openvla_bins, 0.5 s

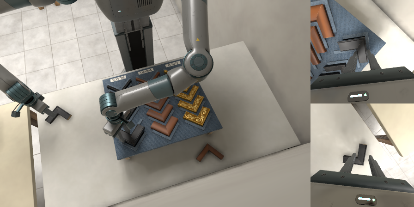R -561 47 1102, 2 37 93, -85 -49 21, 52. L -141 147 961, 8 55 83, -49 75 -45, 38. Base. Camera 1086, -2 -37 -93

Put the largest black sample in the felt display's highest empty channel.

130 128 128 128 128 128 103 130 128 129 128 128 128 0 128 128 128
